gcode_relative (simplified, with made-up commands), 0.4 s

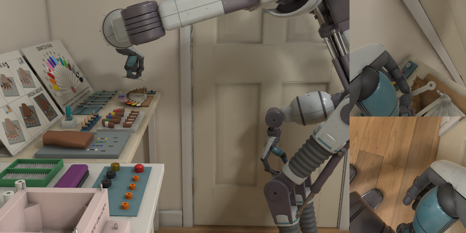R 166 -155 446, -62 -13 -77, 75 17 -63, 37, tips 21 29 153, 30 87 155, 6 87 154. L 749 181 881, 7 0 -100, -16 99 -1, 0, tips 24 -46 133, 27 -70 136, 9 -54 86. Base. Camera -383 1488 1204, 55 -79 -28, -82 -57 -2

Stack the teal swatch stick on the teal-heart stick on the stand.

T1 G91 G1 X0.0 Y0.0 Z0.0 A0.0 B0.0 C0.0 S36.9
T2 G91 G1 X-1.8 Y0.1 Z-16.7 A-0.4 B0.2 C0.0 S0.0
